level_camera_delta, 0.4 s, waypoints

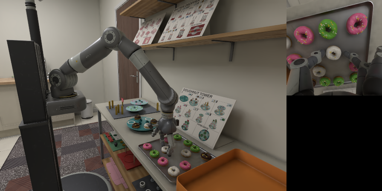R 122 458 705, 0 100 0, -26 0 97, 57, tips 0 -41 175, 30 125 157, 0 39 178, -30 121 160. Base. Camera 1246, 0 24 97, 100 0 0

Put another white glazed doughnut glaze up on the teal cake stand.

R500500500499501500492t500503500i500500499m500496500r500505496 B500500500
